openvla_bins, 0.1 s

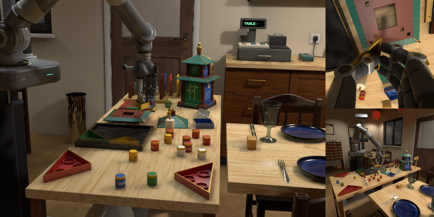R -81 -38 1737, 0 97 25, 41 -23 88, 0, tips 0 -11 174, 30 9 177, 0 9 178, -30 8 177. Base. Camera 515, 2 -97 -25

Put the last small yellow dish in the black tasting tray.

117 133 112 129 143 131 0 128 128 128 128 128 128 128 128 128 128 128 128 128 128 128
